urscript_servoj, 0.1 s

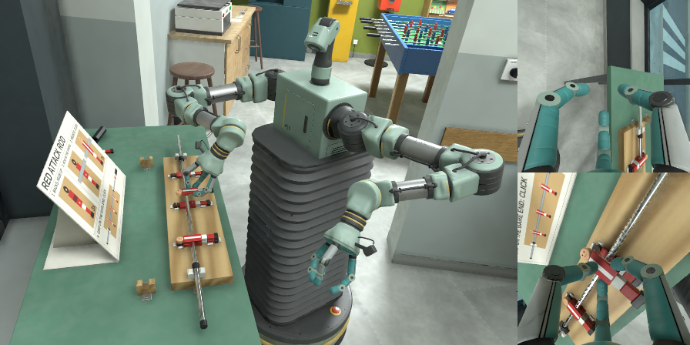R joints 86 16 -94 123 110 -137 -3, 462 -56 919, 50 -19 -85, -79 30 -53, 26, tips 0 -18 143, 21 8 145, -21 9 145. L joints 59 105 -75 139 55 -64 -87, 383 503 962, 68 24 -70, 66 23 72, 49, tips 0 32 147, 28 -16 147, -28 -16 147. Torso joints 339. Base. Camera 922 985 1695, -48 -70 -53, -84 54 6
servoj([1.4954, 0.2738, -1.6412, 2.1542, 1.9164, -2.3985, -0.0518]) # right
rq_move(208) # right
set_thumb([0.000, -0.018, 0.143]) # right
set_index([0.021, 0.008, 0.145]) # right
set_middle([-0.021, 0.009, 0.145]) # right
servoj([1.0367, 1.8404, -1.3051, 2.4285, 0.9571, -1.1109, -1.5126]) # left
rq_move(167) # left
set_thumb([0.000, 0.032, 0.147]) # left
set_index([0.028, -0.016, 0.147]) # left
set_middle([-0.028, -0.016, 0.147]) # left
set_torso([0.339])
set_base([0.000, 0.000, 0.0000])

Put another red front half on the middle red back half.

servoj([1.4652, 0.2810, -1.6288, 2.1398, 1.8888, -2.3960, -0.0787]) # right
rq_move(235) # right
set_thumb([0.000, -0.019, 0.144]) # right
set_index([0.013, 0.007, 0.142]) # right
set_middle([-0.013, 0.008, 0.142]) # right
rq_move(166) # left
set_thumb([0.000, 0.033, 0.147]) # left
set_index([0.029, -0.017, 0.147]) # left
set_middle([-0.029, -0.017, 0.147]) # left
set_base([0.000, 0.000, 0.0005])
